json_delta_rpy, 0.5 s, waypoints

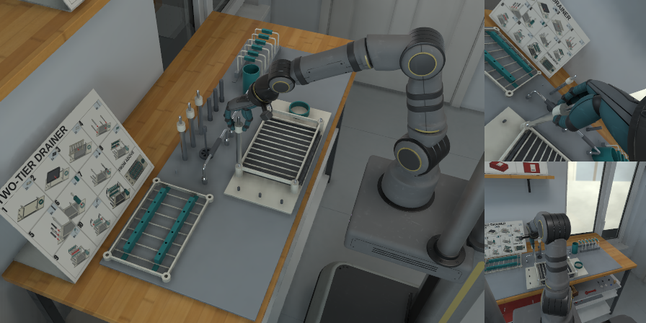R 520 48 214, 0 0 -100, 100 0 0, 17, tips 12 24 104, 20 53 105, 5 54 105. Base. Camera 156 947 1141, 25 -63 -74, -93 -37 0

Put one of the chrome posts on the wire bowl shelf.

{"arm": {"position": {"x": 0.5, "y": 0.7, "z": -12.1}, "rotation": {"roll": 0.1, "pitch": -0.2, "yaw": 0.1}, "grip": 0.02, "thumb": {"thumb_x": 1.1, "thumb_y": 17.0, "thumb_z": -6.1}, "index": {"index_x": -1.3, "index_y": -8.2, "index_z": -2.8}, "middle": {"middle_x": -0.3, "middle_y": -9.1, "middle_z": -3.0}}}
